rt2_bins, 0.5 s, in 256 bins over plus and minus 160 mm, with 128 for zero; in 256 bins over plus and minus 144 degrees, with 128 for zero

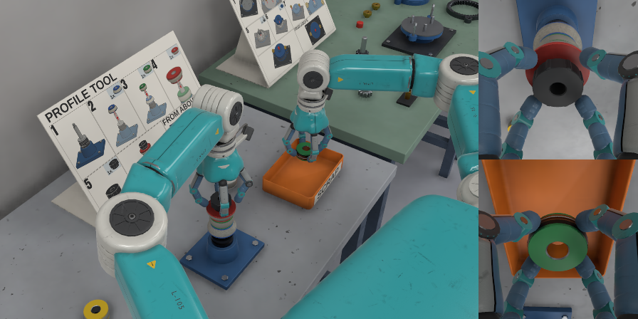R 496 -373 87, 0 0 -100, -85 53 0, 43, tips 0 -28 122, 27 0 122, 0 28 122, -29 0 122. L 459 -69 165, -1 0 -100, -58 -81 0, 49, tips 0 32 123, 31 0 123, 0 -31 123, -31 0 123. Base. Camera -130 463 950, 54 -53 -65, -70 -71 0

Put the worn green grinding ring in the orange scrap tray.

0 128 128 128 128 128 128 199 128 128 128 128 128 128 128 128 128 128 128 128 128 128 128 128 128 181 156 128 128 128 128 128 128 128 128 128 128 128 128 128 128 128
